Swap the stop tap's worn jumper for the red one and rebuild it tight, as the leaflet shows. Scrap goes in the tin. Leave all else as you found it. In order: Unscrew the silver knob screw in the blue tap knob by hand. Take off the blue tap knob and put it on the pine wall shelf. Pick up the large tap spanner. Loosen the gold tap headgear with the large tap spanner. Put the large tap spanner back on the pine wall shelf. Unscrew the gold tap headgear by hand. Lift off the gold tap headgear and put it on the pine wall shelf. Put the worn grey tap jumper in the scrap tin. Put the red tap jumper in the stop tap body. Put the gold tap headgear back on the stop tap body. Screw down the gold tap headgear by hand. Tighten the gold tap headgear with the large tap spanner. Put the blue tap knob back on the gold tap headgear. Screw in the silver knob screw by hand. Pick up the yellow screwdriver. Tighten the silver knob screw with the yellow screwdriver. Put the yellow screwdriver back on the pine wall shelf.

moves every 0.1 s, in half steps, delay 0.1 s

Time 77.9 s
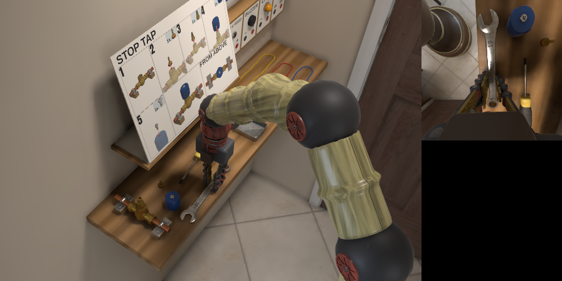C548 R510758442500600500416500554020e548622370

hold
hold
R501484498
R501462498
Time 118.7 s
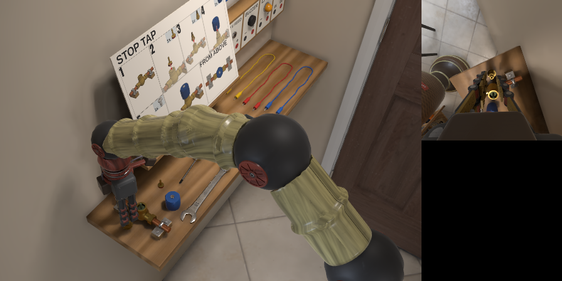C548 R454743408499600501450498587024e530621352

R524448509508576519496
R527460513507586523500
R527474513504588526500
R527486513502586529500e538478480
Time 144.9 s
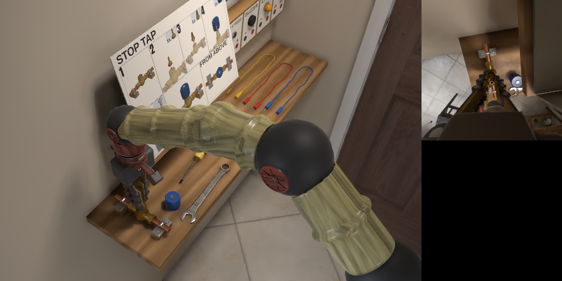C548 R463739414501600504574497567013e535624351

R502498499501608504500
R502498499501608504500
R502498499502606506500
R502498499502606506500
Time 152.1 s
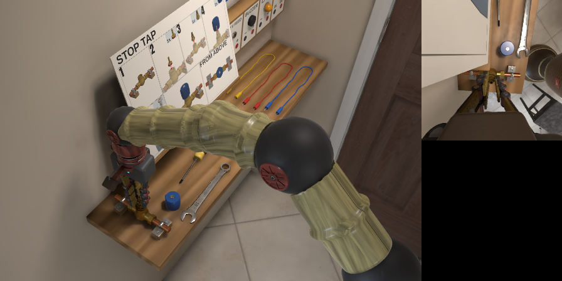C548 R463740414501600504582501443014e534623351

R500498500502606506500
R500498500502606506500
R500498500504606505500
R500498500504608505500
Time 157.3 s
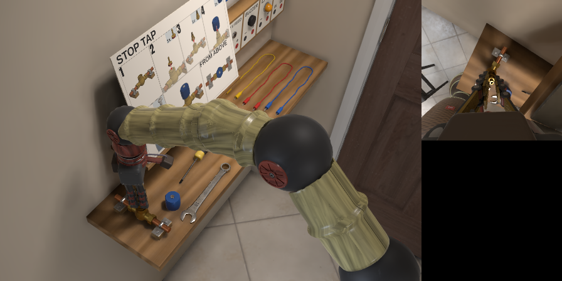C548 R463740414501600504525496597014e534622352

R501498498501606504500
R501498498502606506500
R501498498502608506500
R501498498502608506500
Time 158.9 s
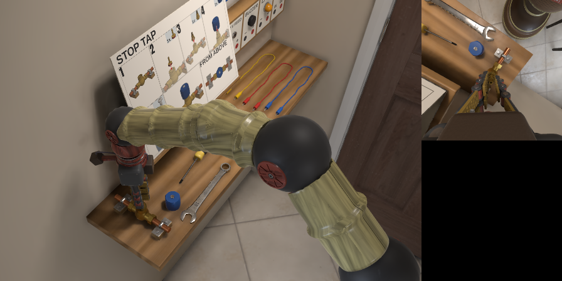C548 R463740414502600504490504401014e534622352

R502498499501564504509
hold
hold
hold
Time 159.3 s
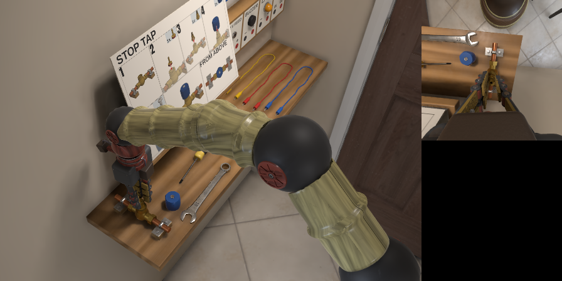C548 R462740414501600504454504411024e534622352

hold
hold
hold
Re503522495
Re503522495
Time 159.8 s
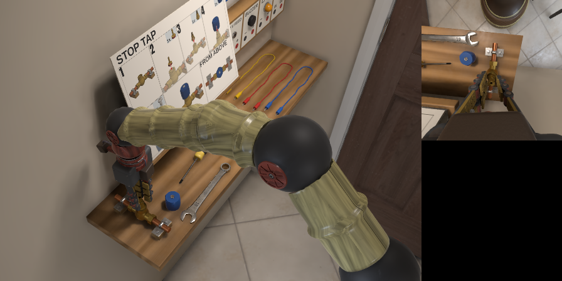C548 R463740414501600504454504411023e534622352

Re501516498
R502498499500494500500
R502498499500458500500
R502496499501420498500
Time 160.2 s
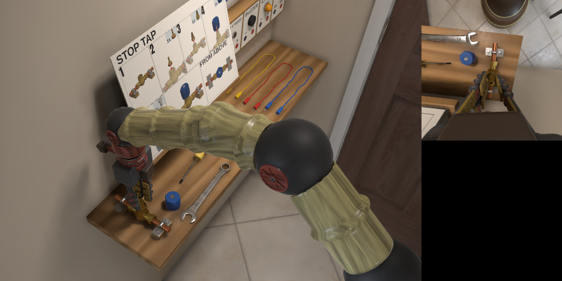C548 R463740414501600504459504409023e535623351

R503496497501398496500
R501496498499394496500
R502496499499394496500
R502496499499394496500
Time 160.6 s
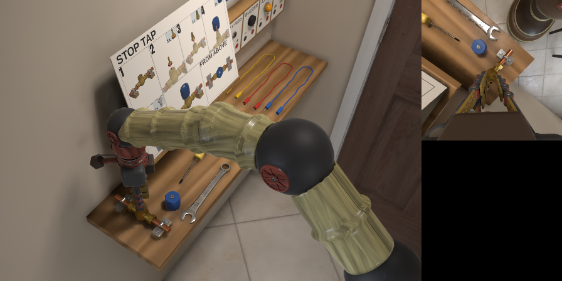C548 R463740414500600504529504404023e535623351

R502498499501394496500
R502498499501394496500
R502496499498394494500
R502496499498394494500
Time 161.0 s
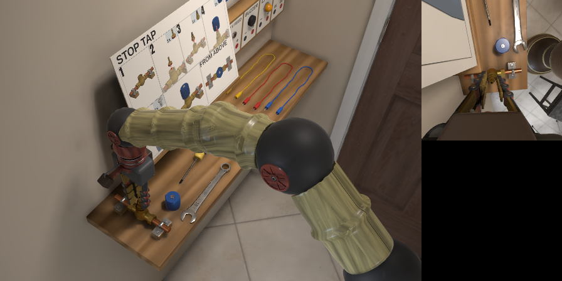C548 R463740414500600505587502451023e535623351

R502496499499394496500
R502496499499394496500
R502496499501394496500
R502498499501394496500
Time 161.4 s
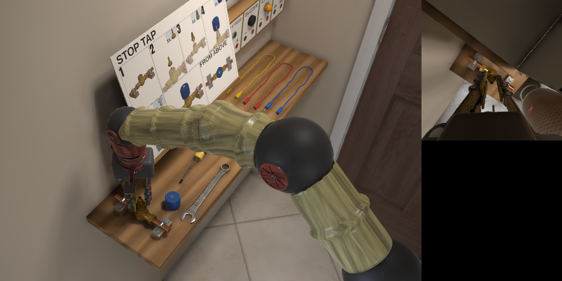C548 R463740414501600504599499516023e535623351

R502496499499392496500
R502496499498394494500
R502496499499394496500
R499498498499394496500
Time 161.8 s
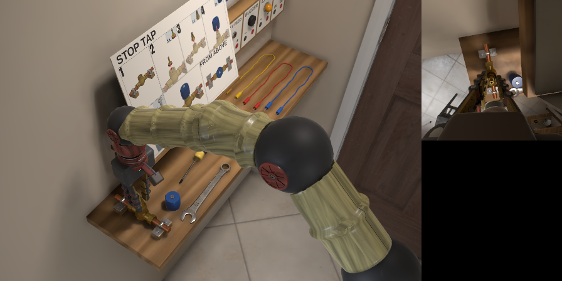C548 R463740414501600504552496586023e534623352

R501496498501394496500
R501498498501394496500
R502496499499394496500
R502496499499394496500
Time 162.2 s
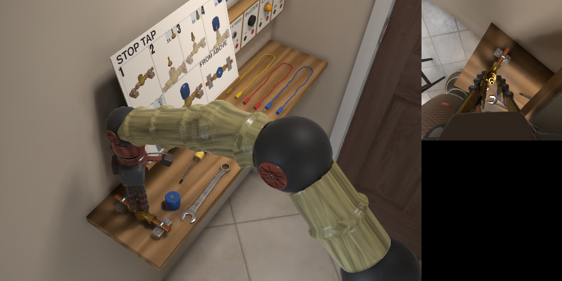C548 R462740414501600504477496597023e534623352

R502496499501394496500
R501498498501400496488
R501496498499436498500
hold
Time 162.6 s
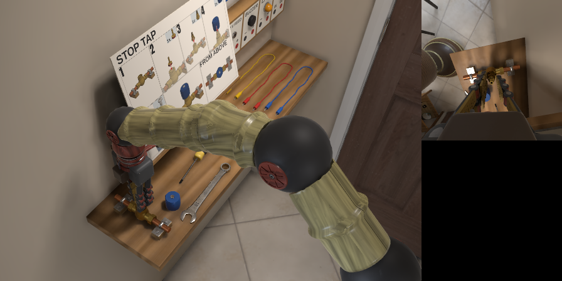C548 R462740414501600504419498558023e534622352

R502496499500496500500
hold
hold
R502498499500508500500
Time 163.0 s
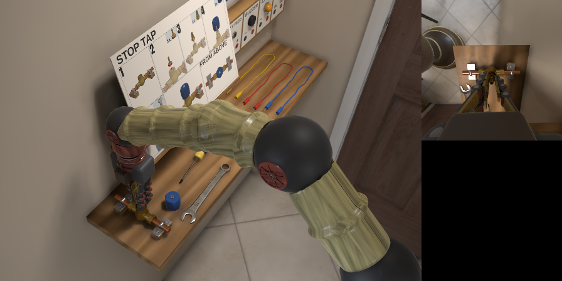C548 R462740414501600504416499554014e534622352

R502498499501544502496
R502498499501582504500
R502498499501602504500
R502498499501606504500
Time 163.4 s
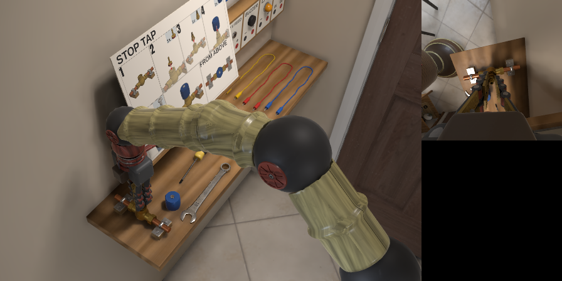C548 R463740414501600504443497582014e534623352

R502498499502606506500
R502498499502606506500
R502498499502606506500
R502498499501606504500
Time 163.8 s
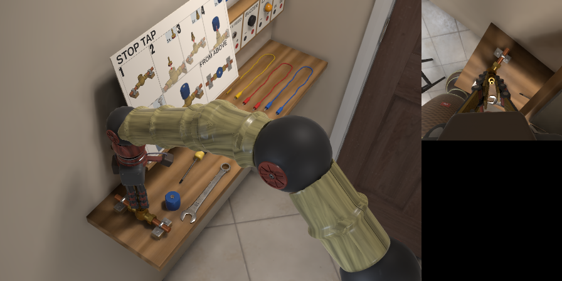C548 R463740414501600504516496599014e534622352

R502498499501606504500
R502498499502606506500
R501498498502606506500
R501498498502606506500
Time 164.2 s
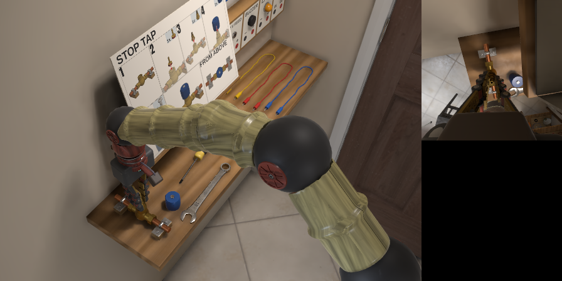C548 R463740414501600504574497567014e534622352

R501496498501606504500
R501496498502608506500
R502496499502608506500
R502496499502606506500
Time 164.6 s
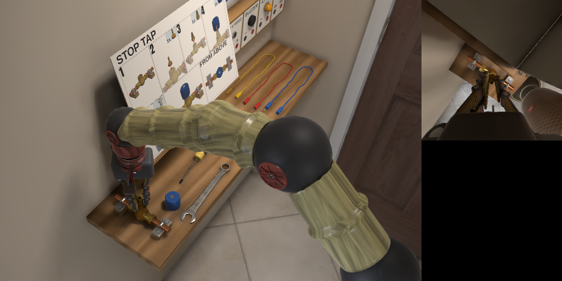C548 R463740414501600504599499487014e534622351

R502496499500606506500
R502496499502606506500
R501496498502606506500
R499496498502606506500
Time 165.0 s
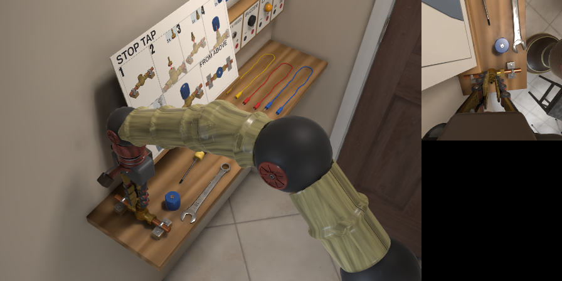C548 R463740414501600504569502428014e534622352

R500496500502606506500
R500496500501606504500
R500496500503606503500
R502496499504600505514
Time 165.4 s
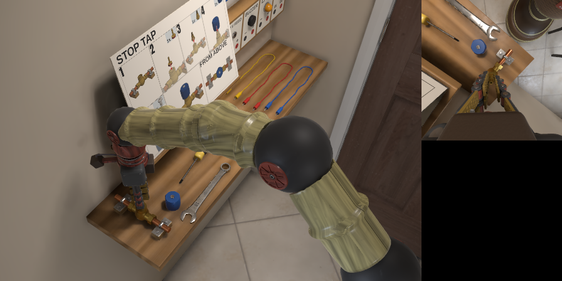C548 R463740414501600504500504400014e534623352

R502496499503564503509
R502496499501526502500
hold
hold
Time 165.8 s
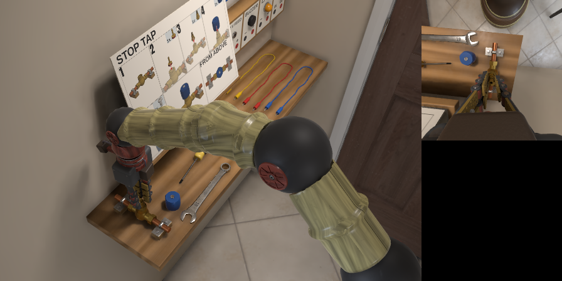C548 R462740414501600504454504411019e534623351

hold
R501498498
hold
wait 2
R502496499499456498500
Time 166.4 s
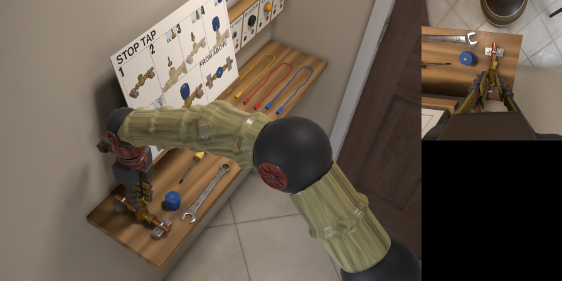C548 R462740414501600504454504411023e534623351

R504496499499414496500
R504496499501396496500
R502496499501394496500
R501496498499394496500
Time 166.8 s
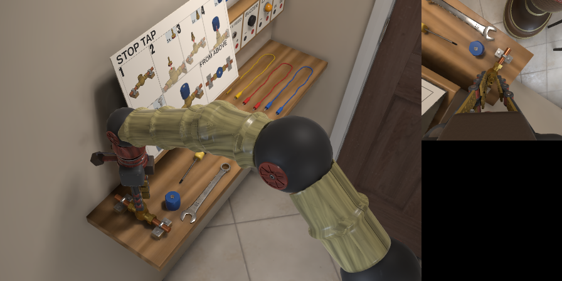C548 R463740414501600505520505402023e534622351

R502498499499394496500
R502498499499394496500
R502496499499392496500
R502494499499394496500
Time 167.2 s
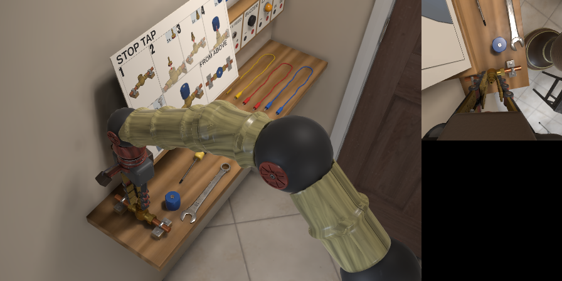C548 R463740414500600504576502436023e534622351

R502496499499394496500
R502496499501394496500
R502498499501394496500
R502496499499394496500
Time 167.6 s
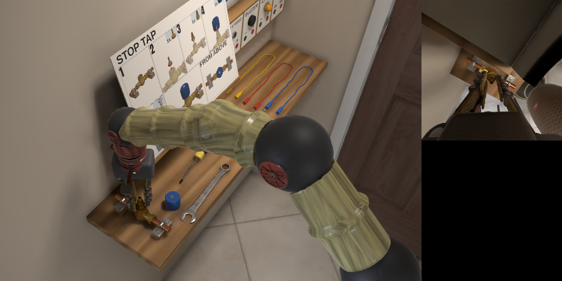C548 R463740414500600504600499507023e535622351

R502496499498394494500
R502496499500394494500
R502498499501394496500
R502498499499392496500
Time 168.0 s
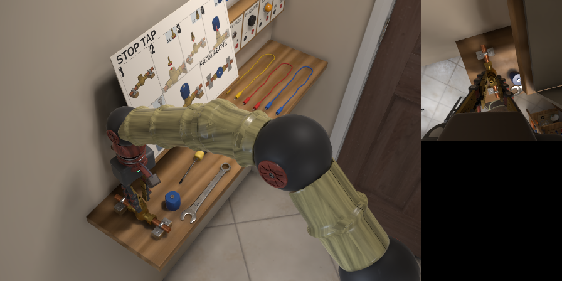C548 R463740414501600504567496574023e534622352

R502496499499392496500
R501496498499394496500
R501496498501394496500
R501498498501394496500
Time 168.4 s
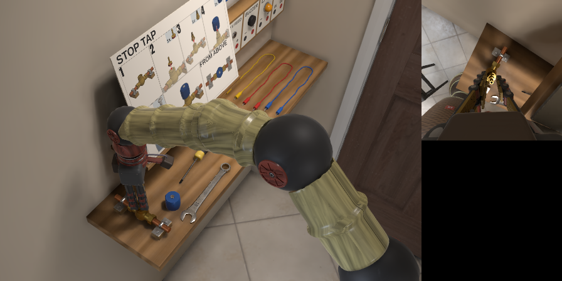C548 R463740414501600504486496599023e534622352

R500496500501394496500
R500496500498394494500
R501496498499400496500
R501498498499436498500
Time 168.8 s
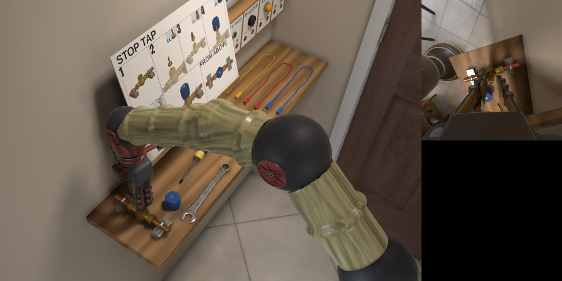C548 R462740414501600504428498569023e534622352

hold
hold
R502496499500500500488
hold
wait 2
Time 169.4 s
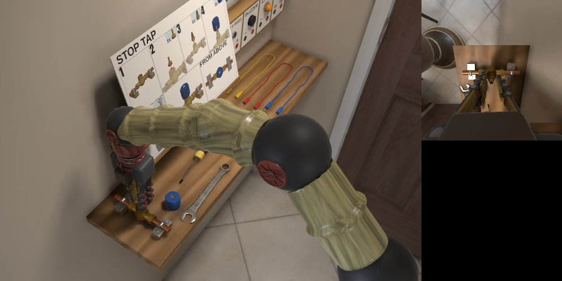C548 R462740414501600504416499554023e534622352

hold
hold
hold
R501498498500500500496
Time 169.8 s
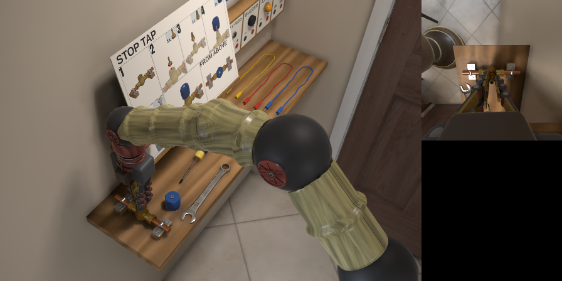C548 R463740414501600504416499554014e534622352

R501498498500508500500
R502498499501542502500
R502498499501582504500
R502498499501602504500
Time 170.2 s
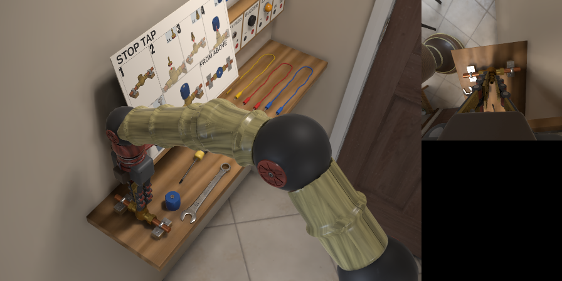C548 R463740414501600504428498570014e534622352

R502498499502606506500
R502498499502606506500
R502498499502606506500
R502498499501606504500
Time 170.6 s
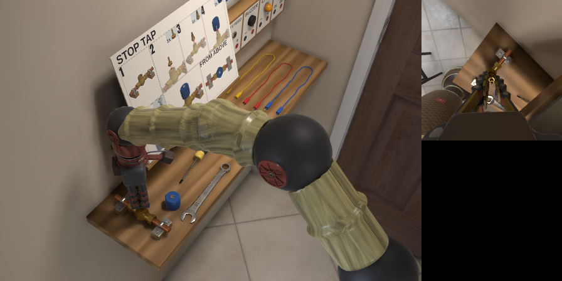C548 R463740414501600504506496600014e534622352

R502498499501606504500
R502498499502606506500
R502498499502608506500
R502496499502608506500
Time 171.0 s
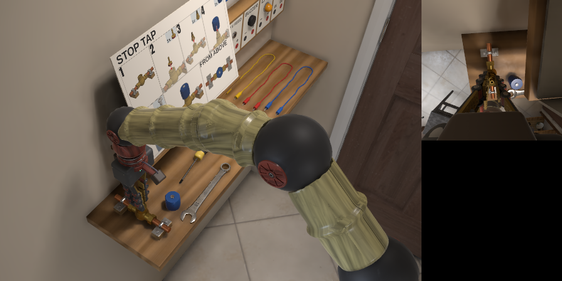C548 R463740414501600504567496574014e534622352

R502496499501606504500
R502496499501606504500
R502496499502606506500
R502496499502606506500
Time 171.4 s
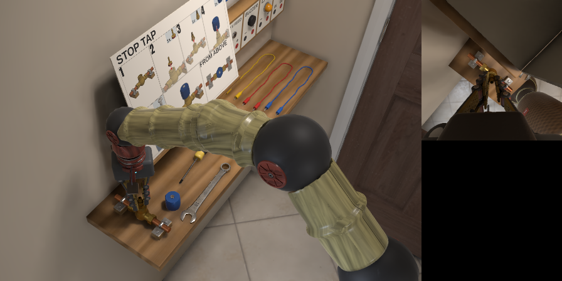C548 R463740414501600504600499497014e534622352

R502496499502606506500
R502498499502606506500
R502498499502606506500
R502498499502606506500
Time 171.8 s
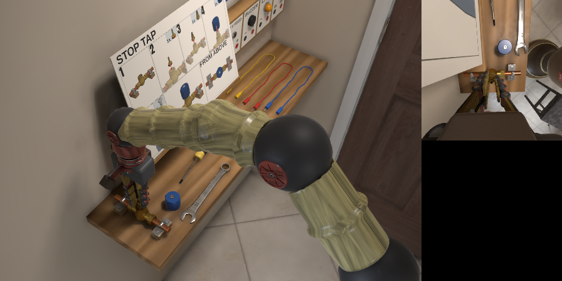C548 R463740414501600504570503428013e534622352

R502498499502608506500
R502496499502608506500
R502496499502606506500
R502496499501606504500
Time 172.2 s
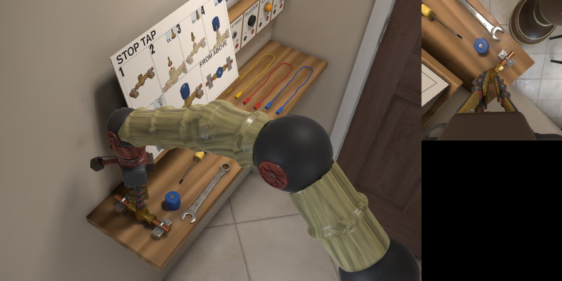C548 R463740414501600504500504400013e534622351

R502496499501600504514
R502496499501564504509
hold
hold
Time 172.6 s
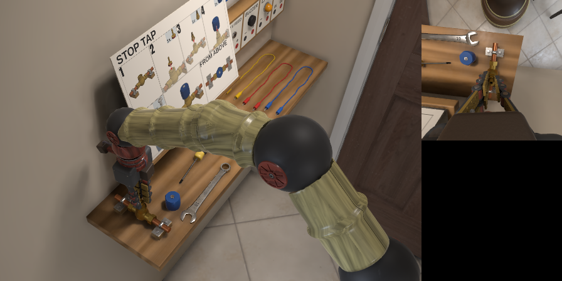C548 R463740414500600504454504411017e534622351

R502498499500500500500
hold
hold
hold
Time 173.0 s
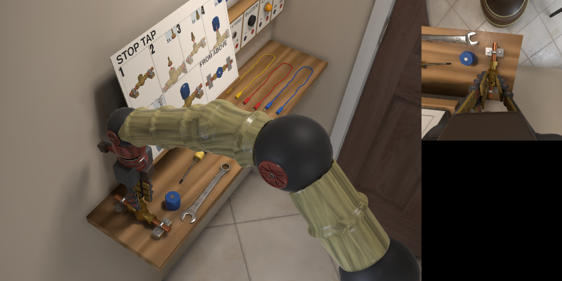C548 R463740414501600504454504411023e534622352

R501496498
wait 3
R502498499499458498500
R502498499499414496500
R502496499501394496500
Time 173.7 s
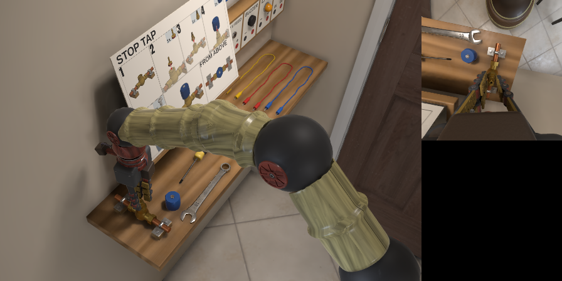C548 R463740414501600504472504404022e534622352

R501496498501394496500
R503496497499394496500
R502496499499394496500
R502496501499394496500
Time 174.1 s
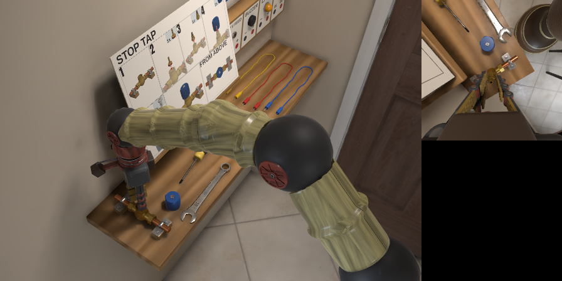C548 R463740414500600504555503417023e534622351

R502496499501394496500
R502498499500394494500
R501496498498394494500
R502496499499394496500
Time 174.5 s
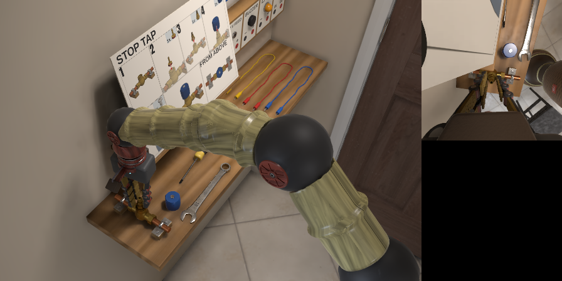C548 R463740414501600505595501469023e534622351

R502496499499394496500
R504496499499394496500
R502496499499392496500
R502498499501392496500
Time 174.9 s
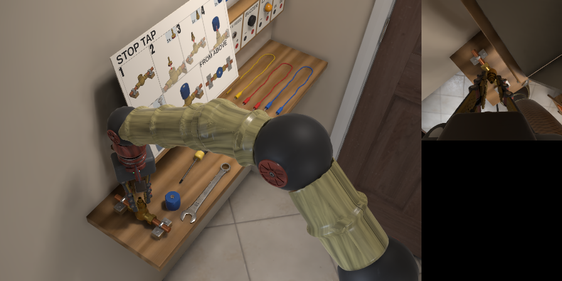C548 R463740414500600504585498553022e534621352

R502498499501394496500
R501496498499394496500
R500496500499394496500
R500496500501394496500
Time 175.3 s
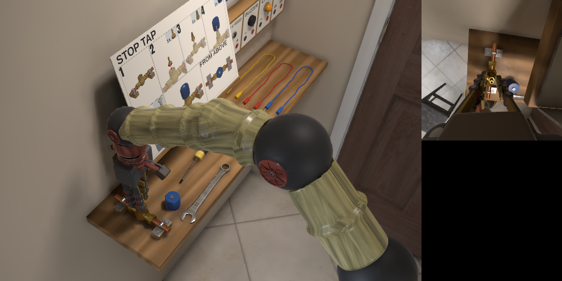C548 R463740414500600504524496597023e534621352

R502498499501394496500
R501496498501394496500
R501496498498394494500
R501496498498394494500
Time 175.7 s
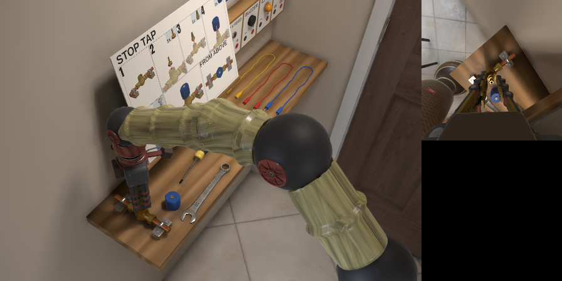C548 R463740414501600504450497587023e534621352

R502498499499400496489
R502496499501436498500
R502496499502476499500
R501496498
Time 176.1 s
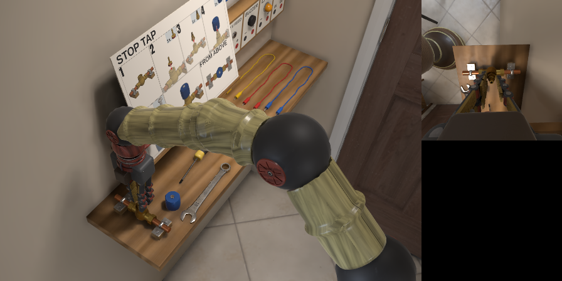C548 R463740414501600505416499554020e534621352

hold
hold
hold
R502496499500500500496
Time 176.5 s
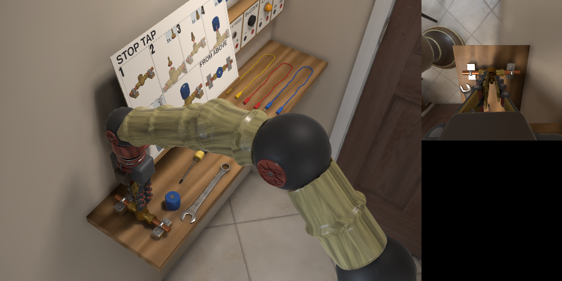C548 R462740414501600505416499554014e534621352

R502496499500508500500
R502496499499544502500
R502496499499586504500
R502496499502608506500
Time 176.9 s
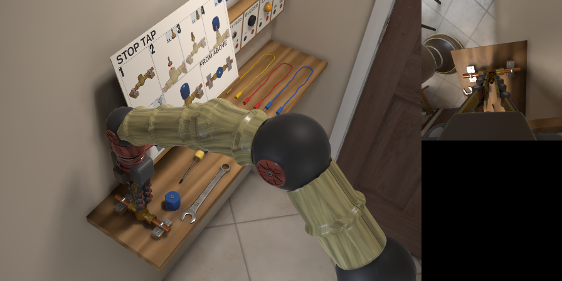C548 R463740414501600504429498570013e534621352

R502496499502610506500
R502496499501610504500
R502496499501612504500
R502496499502612506500
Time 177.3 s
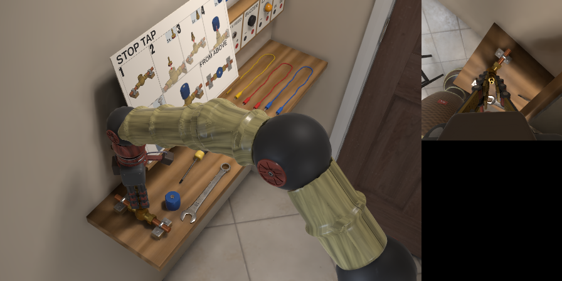C548 R463740414501600504501496600013e534621352

R502496499502612506500
R502496499502612506500
R502496499502612506500
R502496499502612506500
